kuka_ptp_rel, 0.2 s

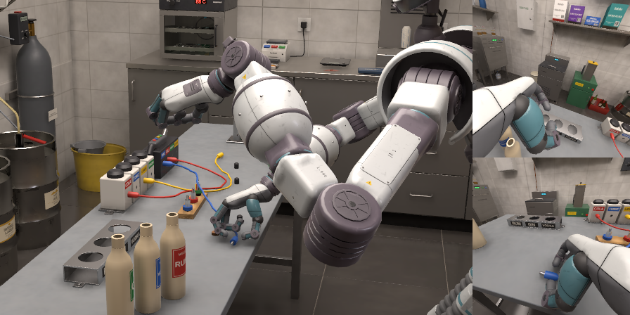R joints 82 30 -92 116 19 -52 100, 559 182 812, -11 53 -84, 98 22 1, 20, tips 24 30 133, 25 87 135, 9 54 93. L joints 26 69 22 135 54 -83 95, 601 416 1180, 47 -43 -77, -67 -74 1, 14, tips 24 -34 133, 26 -82 135, 9 -55 92. Torso joints 464. Base. Camera -270 1814 1586, 43 -86 -28, -89 -46 1

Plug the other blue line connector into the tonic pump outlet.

R: PTP_REL {A1 -0.33, A2 -0.10, A3 -0.01, A4 -0.29, A5 -0.31, A6 0.19, A7 -0.03}
R: GRIP(19.8)
L: PTP_REL {A1 0.05, A2 0.05, A3 -0.07, A4 -0.01, A5 0.00, A6 0.02, A7 0.04}
L: GRIP(13.5)
